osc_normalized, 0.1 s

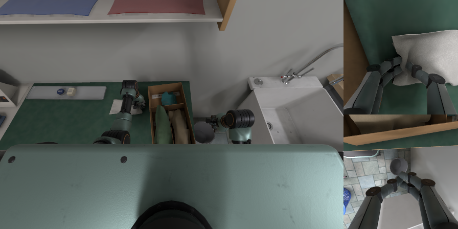R 325 -233 157, 25 5 -97, 97 0 25, 0, tips 0 -4 145, 12 5 146, -12 4 146. L 516 230 17, 0 0 -100, 5 100 0, 7, tips 0 19 145, 12 -6 147, -12 -4 147. Base. Head 0 66. Camera 111 -1 770, 41 0 -91, 0 -100 0

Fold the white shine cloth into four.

[0.000, 0.000, 0.000, 0.000, 0.000, 0.000, 0.99, 0.000, 0.000, 0.000, 0.000, 0.000, 0.000, 0.000, 0.000, 0.000, 0.000, 0.000, 0.000, 0.000, 0.000, 0.000, 1.00, 0.000, -0.059, -0.024, 0.000, 0.046, -0.021, 0.000, 0.037, -0.023, 0.000, 0.000, 0.000, 0.000, 0.000]
